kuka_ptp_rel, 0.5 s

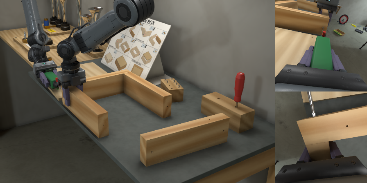R joints 33 27 -128 105 -26 -63 -138, 26 -123 38, 1 -1 -100, 97 26 0, 42. L joints -32 34 -50 69 -20 42 155, -34 99 37, 24 -91 -34, -97 -25 0, 46. Torso joints 741. Base. Camera -108 -1380 612, 27 88 -40, 95 -30 0

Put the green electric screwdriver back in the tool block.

R: PTP_REL {A1 -0.09, A2 0.36, A3 -0.15, A4 0.09, A5 1.46, A6 0.19, A7 -1.54}
R: GRIP(55.8)
L: PTP_REL {A1 -0.13, A2 0.11, A3 0.06, A4 0.23, A5 0.04, A6 -0.09, A7 0.04}
L: GRIP(36.4)
